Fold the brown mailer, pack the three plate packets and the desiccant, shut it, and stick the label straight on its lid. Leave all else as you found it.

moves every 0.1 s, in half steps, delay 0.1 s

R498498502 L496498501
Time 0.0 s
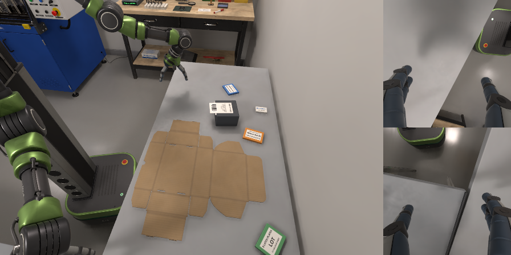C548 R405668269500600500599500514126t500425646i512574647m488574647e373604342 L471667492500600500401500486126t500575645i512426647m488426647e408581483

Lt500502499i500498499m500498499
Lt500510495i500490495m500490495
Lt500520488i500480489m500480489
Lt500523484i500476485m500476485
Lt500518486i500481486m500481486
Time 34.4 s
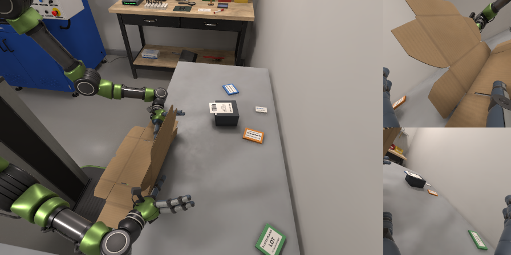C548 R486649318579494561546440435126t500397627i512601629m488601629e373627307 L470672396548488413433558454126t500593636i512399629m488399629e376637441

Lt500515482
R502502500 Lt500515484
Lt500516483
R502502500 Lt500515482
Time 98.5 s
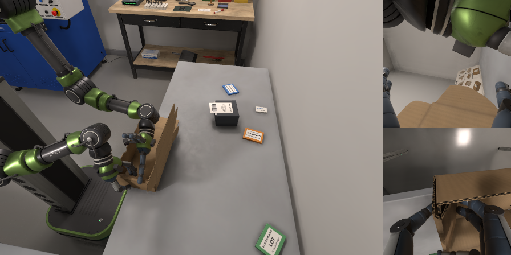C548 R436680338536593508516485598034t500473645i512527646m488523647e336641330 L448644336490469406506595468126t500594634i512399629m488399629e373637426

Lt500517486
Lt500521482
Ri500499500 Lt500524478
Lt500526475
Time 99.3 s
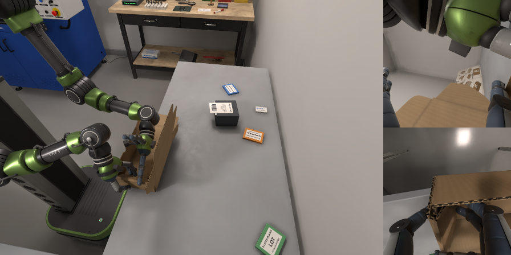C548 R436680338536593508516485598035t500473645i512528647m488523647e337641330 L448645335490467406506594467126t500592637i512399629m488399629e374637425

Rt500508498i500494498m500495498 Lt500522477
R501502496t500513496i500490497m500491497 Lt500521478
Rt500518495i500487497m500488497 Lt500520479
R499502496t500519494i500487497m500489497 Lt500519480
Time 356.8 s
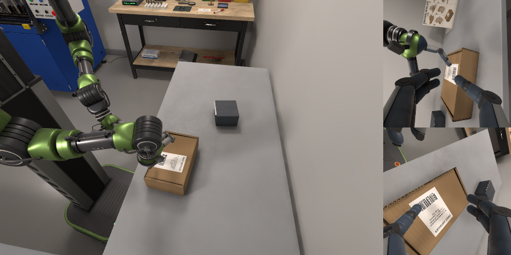C548 R470650353521575563552437558083t500444645i512545647m488545646e382602326 L439651363577528443467594502026t500522645i512479646m488480647e369596471

R500456393508504483500
R498468424504504487500
R498482456
hold
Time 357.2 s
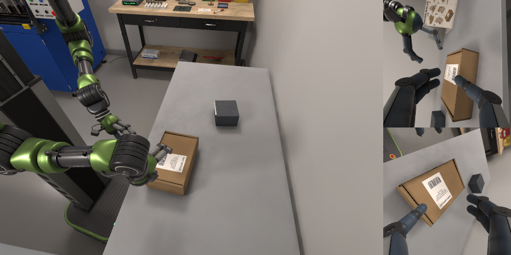C548 R471643335529570565548430553075t500453645i512545647m488545646e378603321 L439651363577528443467594502026t500522645i512479646m488480647e369596471

hold
hold
hold
hold
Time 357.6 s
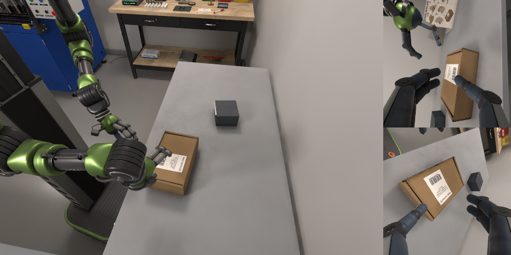C548 R471642333530570565547430553075t500453645i512545647m488545646e378603320 L439651363577528443467594502026t500522645i512479646m488480647e369596471

hold
hold
hold
hold
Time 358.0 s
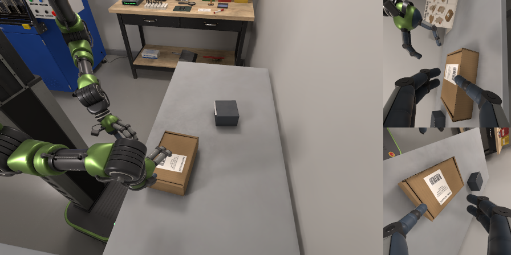C548 R471642333530570565547430553075t500453645i512545647m488545646e378603320 L439651363577528443467594502026t500522645i512479646m488480647e369596471

hold
hold
hold
hold
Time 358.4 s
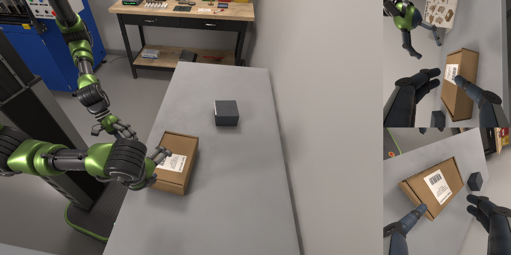C548 R471642333530570565547430553075t500453645i512545647m488545646e378603320 L439651363577528443467594502026t500522645i512479646m488480647e369596471

done
